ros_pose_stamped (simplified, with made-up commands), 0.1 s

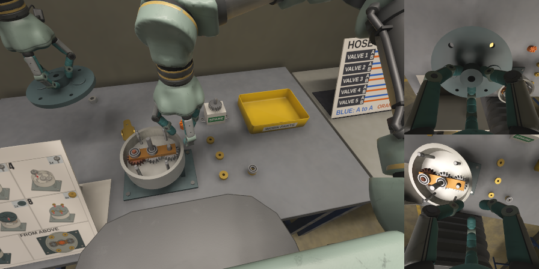R 388 -23 221, 0 -1 -100, -30 -95 1, 34, tips 0 -25 146, 22 13 147, -22 12 147. L 590 275 260, 0 0 -100, 50 -87 0, 33, tips 0 25 145, 22 -12 146, -20 -12 146. Camera 102 -12 574, 60 -11 -79, -18 -98 0
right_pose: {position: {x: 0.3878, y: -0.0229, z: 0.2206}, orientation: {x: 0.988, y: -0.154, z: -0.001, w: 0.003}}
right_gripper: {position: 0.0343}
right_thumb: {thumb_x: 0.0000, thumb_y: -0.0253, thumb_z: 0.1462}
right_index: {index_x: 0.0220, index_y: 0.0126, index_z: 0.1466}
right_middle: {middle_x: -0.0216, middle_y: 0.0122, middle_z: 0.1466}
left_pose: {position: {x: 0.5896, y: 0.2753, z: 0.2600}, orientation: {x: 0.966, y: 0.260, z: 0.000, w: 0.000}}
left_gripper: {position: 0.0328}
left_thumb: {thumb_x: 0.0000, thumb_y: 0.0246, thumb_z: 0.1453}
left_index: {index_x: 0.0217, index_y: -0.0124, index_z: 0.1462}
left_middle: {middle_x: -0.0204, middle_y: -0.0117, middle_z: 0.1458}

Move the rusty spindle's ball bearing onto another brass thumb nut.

right_pose: {position: {x: 0.3988, y: 0.0570, z: 0.2204}, orientation: {x: 0.999, y: -0.054, z: -0.001, w: -0.001}}
right_gripper: {position: 0.0340}
right_index: {index_x: 0.0220, index_y: 0.0127, index_z: 0.1465}
right_middle: {middle_x: -0.0210, middle_y: 0.0126, middle_z: 0.1468}
left_pose: {position: {x: 0.5893, y: 0.2751, z: 0.2624}, orientation: {x: 0.966, y: 0.260, z: 0.001, w: 0.000}}
left_gripper: {position: 0.0184}
left_thumb: {thumb_x: 0.0005, thumb_y: -0.0029, thumb_z: 0.1300}
left_index: {index_x: -0.0151, index_y: 0.0105, index_z: 0.1154}
left_middle: {middle_x: 0.0126, middle_y: 0.0063, middle_z: 0.1227}
